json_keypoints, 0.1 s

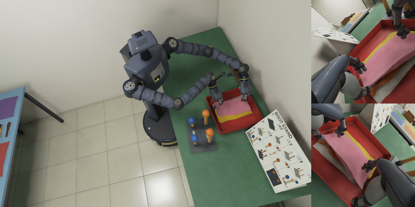R 508 172 83, -12 10 -99, 89 -44 -15, 80, tips 15 0 124, 24 95 126, 6 94 126, -10 40 66, -21 39 59. L 655 284 68, 11 -9 -99, -60 79 -14, 40, tips 15 -20 124, 24 -75 125, 6 -74 126, -10 -41 66, -22 -39 60. Base. Camera 889 -601 1489, -46 29 -84, 76 61 -21
{"right": {"points": [522.0, 160.3, 201.6, 463.6, 194.1, 90.5, 552.2, 150.2, 75.6], "thumb": [14.9, -0.4, 124.3], "index": [23.6, 94.9, 125.7], "middle": [6.1, 94.3, 125.7], "ring": [-10.2, 40.2, 65.9], "little": [-21.5, 39.0, 59.3]}, "left": {"points": [641.7, 294.7, 186.3, 637.1, 307.6, 63.4, 673.0, 260.4, 71.7], "thumb": [15.1, -19.6, 124.2], "index": [23.9, -74.6, 125.3], "middle": [6.2, -74.4, 125.5], "ring": [-9.8, -40.6, 65.6], "little": [-21.6, -38.6, 59.5]}, "base": [0.0, 0.0, 0.000]}

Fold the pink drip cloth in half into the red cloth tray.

{"right": {"points": [521.2, 158.7, 217.6, 455.5, 195.7, 107.7, 558.5, 145.2, 90.4], "thumb": [14.9, -11.4, 123.1], "index": [23.6, 105.5, 124.4], "middle": [6.0, 106.2, 125.4], "ring": [-10.3, 40.2, 66.1], "little": [-20.8, 39.4, 59.1]}, "left": {"points": [640.0, 295.6, 204.0, 622.0, 325.9, 78.0, 684.6, 243.9, 92.4], "thumb": [15.1, 7.2, 123.7], "index": [23.9, -98.4, 125.3], "middle": [6.2, -100.6, 125.0], "ring": [-9.8, -40.7, 65.7], "little": [-21.1, -39.4, 59.0]}, "base": [0.2, 0.0, 0.000]}
